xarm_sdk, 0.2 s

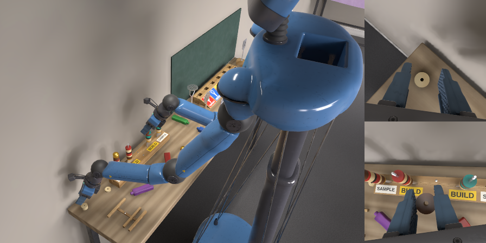R 540 -26 228, 55 9 -83, 6 -100 -8, 28. L 678 350 76, 46 18 -87, 37 -93 0, 41. Base. Camera -54 1046 1296, 27 -72 -64, -93 -38 3
right.set_servo_cartesian([539.7, -26.2, 227.7, -174.7, -33.3, 0.3])
right.set_gripper_position(249)
left.set_servo_cartesian([678.1, 349.7, 76.1, 179.9, -29.9, 21.5])
left.set_gripper_position(373)
base.move(0.0, 0.0, 0.0)

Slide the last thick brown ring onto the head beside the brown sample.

right.set_servo_cartesian([558.0, 7.9, 221.4, -174.7, -33.3, 4.8])
right.set_gripper_position(13)
left.set_servo_cartesian([678.0, 349.6, 76.1, 179.9, -29.9, 21.5])
base.move(0.1, 0.1, 0.0)
